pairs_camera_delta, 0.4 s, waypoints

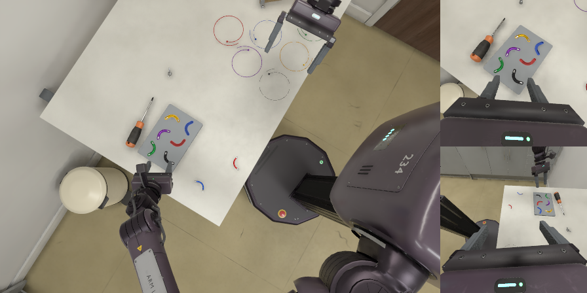R 175 -223 643, -37 70 61, -90 -43 -5, 110. L -200 62 842, -1 -49 87, 100 0 1, 58. Camera 940, 0 -9 -100

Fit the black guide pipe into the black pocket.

R: position x=+0 y=+0 z=+0 rotation rx=+0.1 ry=+0.0 rz=+0.0 | L: position x=+0 y=+23 z=-36 rotation rx=+0.0 ry=+0.1 rz=+0.1 grip=+22
